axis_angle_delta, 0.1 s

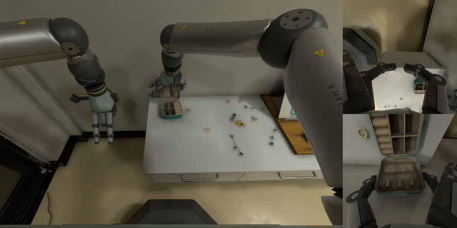R 691 7 98, 34 4 -94, -14 99 -1, 97, tips 0 -59 145, 23 97 134, 0 56 147, -23 94 136. L 477 227 131, 1 0 -100, 100 -1 1, 14, tips 0 17 129, 23 -103 129, 0 -15 131, -23 -103 129. Base. Head 0 50. Camera 131 1 579, 64 0 -77, 0 -100 0

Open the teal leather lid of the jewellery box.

right position: 0.8 0.1 -0.4; rotation: -0.14 0.99 -0.03 7.5; gripper: 9.9; thumb: 0.0 -0.1 0.0; index: 0.0 0.0 -0.1; middle: 0.0 0.1 0.0; ring: 0.0 0.1 0.0
left position: 0.0 0.0 0.0; gripper: 1.4; thumb: 0.0 0.0 -0.1; index: 0.0 0.0 0.0; middle: 0.0 0.0 0.0; ring: 0.0 0.0 0.0
base: 0.0 0.0 0.0
head: -0.1 0.0
